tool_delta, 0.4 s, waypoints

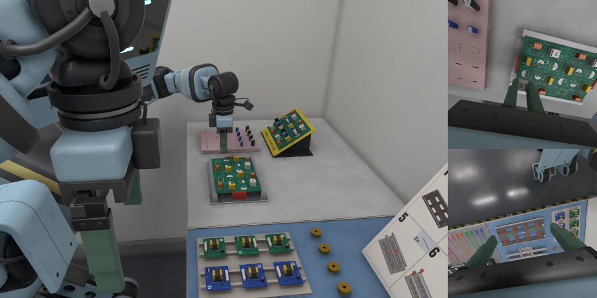R -99 223 250, 0 100 0, -10 0 100, 110. L 1 491 950, 1 100 0, 9 0 -100, 18. Base. Camera 570, 0 47 88, 100 -1 0

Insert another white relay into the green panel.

R500500500500500500500 L483599506499500500492 B500500500
